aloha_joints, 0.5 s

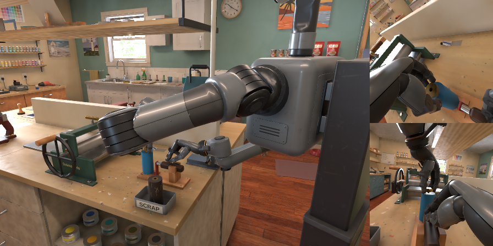R joints 22 24 -74 100 -51 -45 120, 457 156 103, 39 62 -68, 86 1 51, 0, tips 16 41 123, 24 50 125, 6 51 125, -13 41 62. L joints 36 71 -54 122 40 -57 55, 558 199 138, -1 0 -100, -98 21 1, 38, tips 17 -20 123, 26 -74 124, 6 -74 124, -13 -40 66. Torso joints 752. Base. Camera -234 692 529, 71 -64 -29, -67 -74 -1
[0.622, 1.242, -0.938, 2.125, 0.699, -0.988, 0.955, 0.39, 0.017, -0.020, 0.123, 0.026, -0.074, 0.124, 0.006, -0.074, 0.124, -0.013, -0.040, 0.066, 0.380, 0.411, -1.288, 1.744, -0.887, -0.789, 2.094, 0.00, 0.016, 0.041, 0.123, 0.024, 0.050, 0.125, 0.006, 0.051, 0.125, -0.013, 0.041, 0.062, 0.752, 0.000, 0.000, 0.000]

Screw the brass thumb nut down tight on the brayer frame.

[0.715, 0.852, -0.966, 1.964, 0.465, -1.841, 1.896, 0.24, 0.017, -0.029, 0.124, 0.025, -0.065, 0.125, 0.006, -0.064, 0.124, -0.013, -0.041, 0.066, 0.378, 0.404, -1.291, 1.716, -0.883, -0.779, 2.105, 0.00, 0.017, 0.047, 0.121, 0.024, 0.047, 0.123, 0.006, 0.046, 0.123, -0.013, 0.041, 0.062, 0.752, 0.000, 0.000, 0.000]
